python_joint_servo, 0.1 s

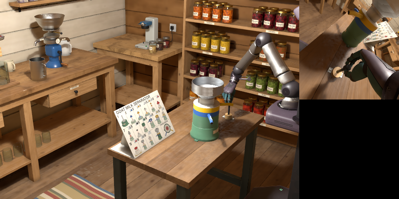R joints 16 43 -9 97 46 64 -139, 484 -63 123, 0 0 -100, 6 100 0, 16, tips 15 31 124, 24 63 125, 6 62 125, -10 40 64, -21 39 58. Torso joints 685. Base. Camera -571 2201 1178, 57 -73 -39, -79 -61 0
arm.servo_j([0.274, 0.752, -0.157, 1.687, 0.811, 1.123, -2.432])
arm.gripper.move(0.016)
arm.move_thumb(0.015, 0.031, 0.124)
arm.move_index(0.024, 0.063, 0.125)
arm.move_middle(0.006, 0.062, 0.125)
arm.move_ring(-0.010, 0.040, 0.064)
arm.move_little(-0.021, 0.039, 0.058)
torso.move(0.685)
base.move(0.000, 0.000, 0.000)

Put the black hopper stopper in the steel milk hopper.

arm.servo_j([0.269, 0.705, -0.163, 1.689, 0.792, 1.155, -2.397])
arm.gripper.move(0.001)
arm.move_thumb(0.017, 0.049, 0.118)
arm.move_index(0.023, 0.053, 0.122)
arm.move_middle(0.006, 0.051, 0.121)
arm.move_ring(-0.010, 0.040, 0.061)
arm.move_little(-0.020, 0.039, 0.056)
